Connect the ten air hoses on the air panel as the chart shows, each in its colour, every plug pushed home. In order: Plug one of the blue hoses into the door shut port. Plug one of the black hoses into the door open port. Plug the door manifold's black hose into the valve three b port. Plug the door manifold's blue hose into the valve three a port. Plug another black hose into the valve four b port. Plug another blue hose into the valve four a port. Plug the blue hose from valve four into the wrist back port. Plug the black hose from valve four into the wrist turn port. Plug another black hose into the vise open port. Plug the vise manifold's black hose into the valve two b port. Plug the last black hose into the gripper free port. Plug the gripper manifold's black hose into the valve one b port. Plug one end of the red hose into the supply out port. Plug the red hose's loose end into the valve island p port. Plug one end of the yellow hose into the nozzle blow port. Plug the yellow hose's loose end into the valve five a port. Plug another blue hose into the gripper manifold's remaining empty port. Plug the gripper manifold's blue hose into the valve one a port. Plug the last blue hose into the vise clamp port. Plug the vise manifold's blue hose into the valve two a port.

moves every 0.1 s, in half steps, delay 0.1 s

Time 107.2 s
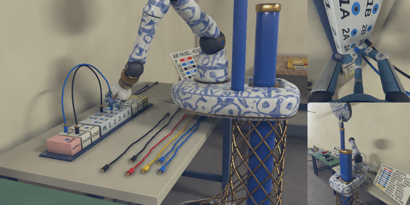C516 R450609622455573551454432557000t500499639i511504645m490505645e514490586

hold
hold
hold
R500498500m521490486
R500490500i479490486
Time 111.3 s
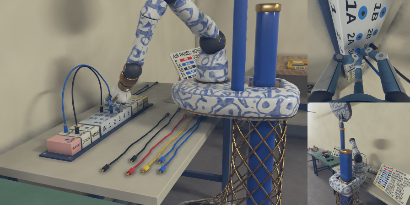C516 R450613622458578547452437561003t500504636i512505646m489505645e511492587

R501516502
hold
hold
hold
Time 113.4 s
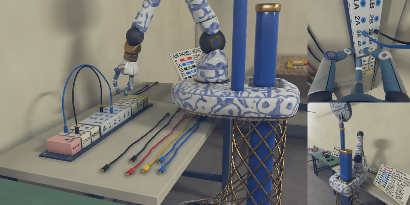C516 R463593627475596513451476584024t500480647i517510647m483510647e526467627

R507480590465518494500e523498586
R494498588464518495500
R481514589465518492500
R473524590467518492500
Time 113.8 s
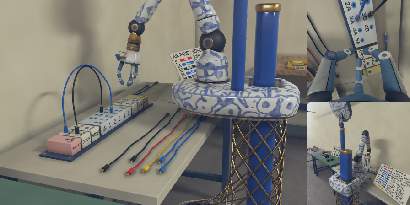C516 R465589646479597491463501593024t500480647i517510647m483510647e531467647

R468530588466518490500
R467534586466516490500
R466534589468516489500
R468534588468516489500
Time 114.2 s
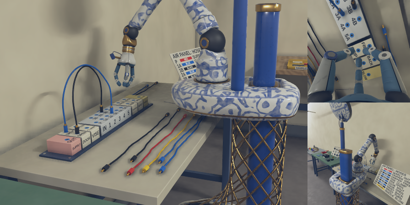C516 R459595664484593468476528593024t500480647i517510647m483510647e524478669

R467534586467516487500
R467536586469516486500
R465536587471516486500
R468536582470514484500
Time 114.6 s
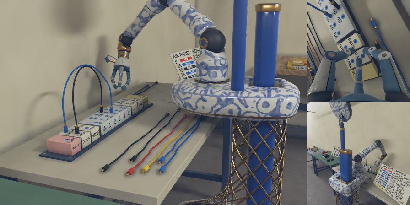C516 R452602683488584447490552585024t500480647i517510647m483510647e516499686

R469538574473512485500
R474544555480510488500
R481548533486508492500
R487546511492504497500
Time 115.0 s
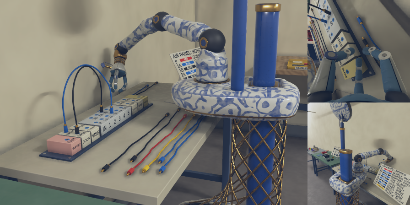C516 R446610698492573432504568573024t500480647i517510647m483510647e508528695

R491538499497502499500
R495522498
R497508499
hold
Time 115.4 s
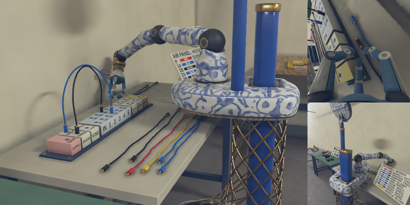C516 R444617699492571430507571570024t500480647i517510647m483510647e506541695

R500500500
hold
hold
R498508477502500499500
R497518454504502499500
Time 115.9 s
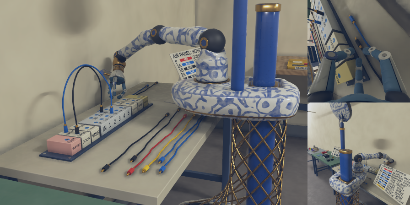C516 R444618699492571430507571571024t500480647i517510647m483510647e506541695

R496520446504502499500
R496522452
R496524469502502499500
R496520484502506499500
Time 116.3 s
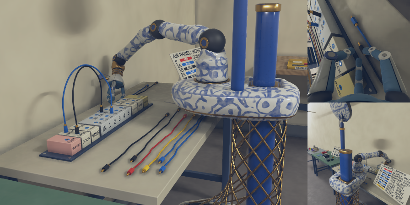C516 R443622690492572431508569572024t500480647i517510647m483510647e505534693

R494512496502510499500
R490504502504512499500
R490500506504514499500
R491500504502514499500
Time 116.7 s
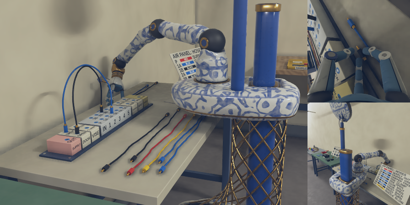C516 R441626688488574433514568572024t500480647i517510647m483510647e505533693

R489498504503516501500
R489498504503516501500
R490498506502514499500
R491500504502514499500
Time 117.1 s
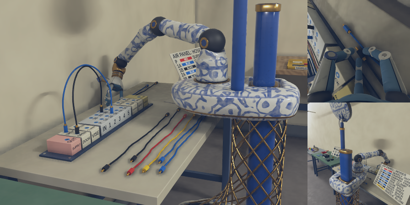C516 R439626689481575436522567571024t500480647i517510647m483510647e506530694

R491500504502516499500
R491498504502516499500
R490498506501514502500
R490500506501514502500
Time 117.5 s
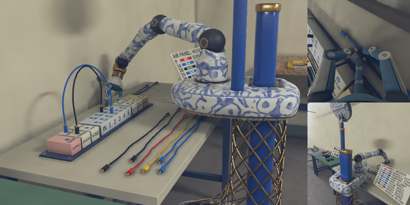C516 R436625690474575440530566569024t500480647i517510647m483510647e506528694

R489500504500516500500
R491500504500516500500e512494508
R491500504500514500500
R489498504501514502500
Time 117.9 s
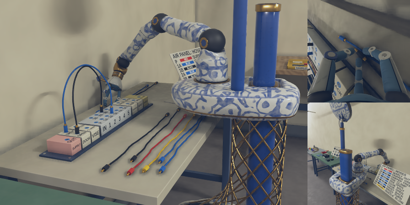C516 R434626691467575443538566565024t500480647i517510647m483510647e508527695

R489498504499516503500
R489498504498516501500
R491500504498514501500
R490500502499514503500
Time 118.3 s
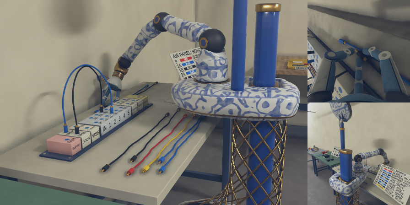C516 R431625692460575447544566560024t500480647i517510647m483510647e509525695

R489500504499514503500
R491500504498514501500
R494500502498510501500
hold
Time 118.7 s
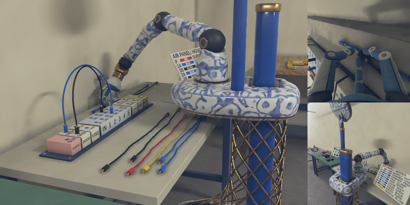C516 R429625693454574450550568554024t500480647i517510647m483510647e511525696

R506500500500496500500
R511500496500490500500
R513500495500486500500
R513500495502486499500
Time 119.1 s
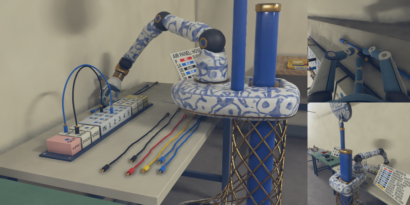C516 R430625693455573449549568555024t500480647i517510647m483510647e511525696

R511500496502486499500
R513500495500486500500
R513500495500486500500
R513500495499486498500
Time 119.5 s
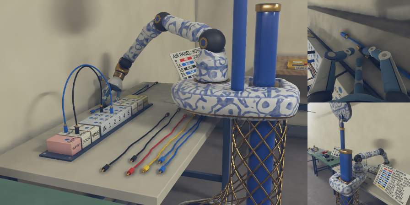C516 R433626691461574445543567560024t500480647i517510647m483510647e510525696

R512500493499486498500
R512500493500486500500
R511498496500488500500
R511498496500488500500
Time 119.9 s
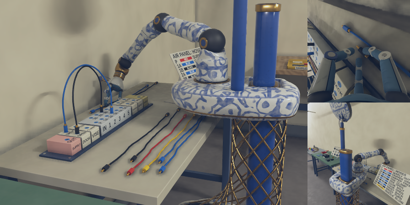C516 R436626690467574441536567564024t500480647i517510647m483510647e510526696

R513500495498486501500
R513500495498486501500
R513500495498486501500
R510502494498486501500
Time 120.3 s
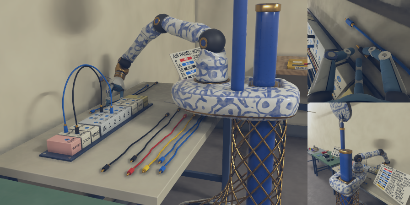C516 R439626689472573438530568567024t500480647i517510647m483510647e509527696

R505504496498490501500
R502508499500494500500
R500506500500496500500
R500502500
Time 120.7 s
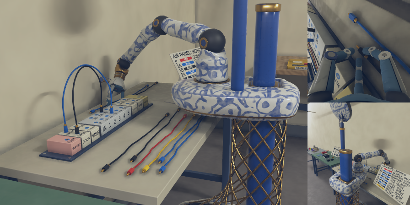C516 R440626688477573435524569569024t500480647i517510647m483510647e508530696

hold
hold
R498508501
R498516501
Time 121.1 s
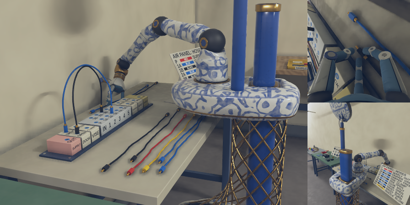C516 R440627688477573435523569569024t500480647i517510647m483510647e508530696

R498514501
Rm500502501
Ri501504501m500504501
Ri501505501m500505501
Rt500503500i498503501m502504501
Rt500505500i497502501m504502501
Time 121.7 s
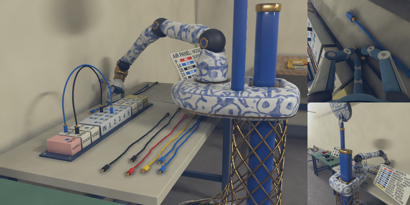C516 R440628689477573435523569569021t500480646i516506645m483506645e508532696

Rt500505500i497501501
Rt500505500i496501501m504501501
R501506497t500501500i500503501m501503501
Rt500506497i492499496m508499496
Rt500514492i481493489m518493489
